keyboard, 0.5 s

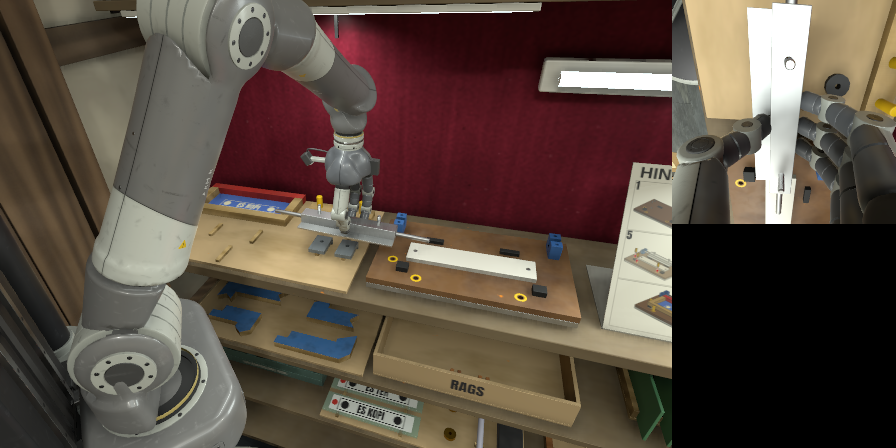R 5 483 765, -4 100 1, 33 1 94, 24, tips 0 -24 175, 30 23 178, 0 23 177, -30 23 178. Camera 582, -3 54 84, 100 5 0

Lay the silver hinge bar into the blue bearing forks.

> d115 s3 l1 x15
